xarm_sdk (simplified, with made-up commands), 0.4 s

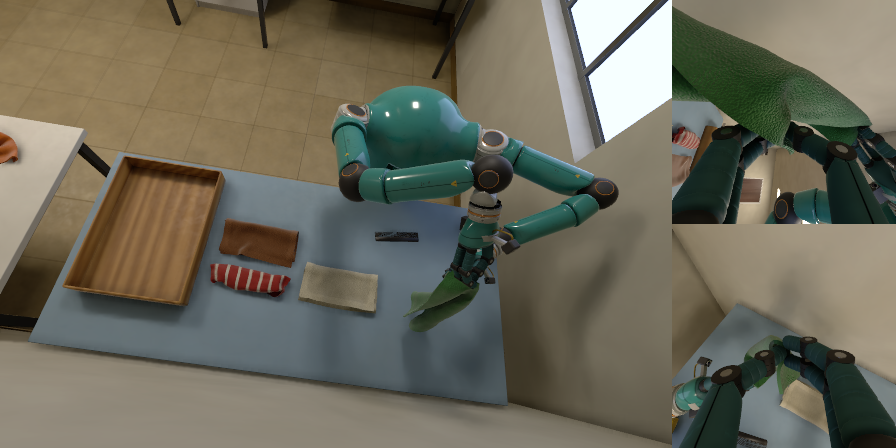R 572 67 484, 66 19 -73, 46 -87 19, 0, tips 0 -6 143, 12 6 145, -12 6 145. L 542 98 332, 69 -71 16, 6 28 96, 0, tips 0 6 143, 12 -7 145, -12 -7 145. Base. Camera 757 -272 1117, -38 4 -92, -13 99 10
right.set_servo_cartesian([571.6, 67.5, 483.6, 165.4, -41.1, 38.0])
right.set_gripper_position(0)
right.move_thumb(0.0, -5.8, 143.4)
right.move_index(11.5, 6.4, 145.3)
right.move_middle(-11.5, 6.4, 145.0)
left.set_servo_cartesian([542.3, 97.8, 332.4, 80.3, 13.3, 42.0])
left.set_gripper_position(0)
left.move_thumb(0.0, 6.0, 143.4)
left.move_index(11.5, -6.9, 145.0)
left.move_middle(-11.5, -6.9, 144.9)
base.move(0.0, 0.0, 0.0)

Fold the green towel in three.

right.set_servo_cartesian([559.6, 63.4, 479.0, 159.1, -36.6, 52.1])
right.move_thumb(0.0, 5.8, 137.3)
right.move_index(11.5, -3.3, 140.9)
right.move_middle(-11.5, -3.0, 140.5)
left.set_servo_cartesian([530.7, 120.1, 344.1, 91.7, 17.3, 38.9])
left.move_thumb(0.0, -9.4, 135.2)
left.move_index(11.5, 5.9, 138.9)
left.move_middle(-11.5, 6.0, 138.9)
base.move(0.0, -0.2, 0.0)
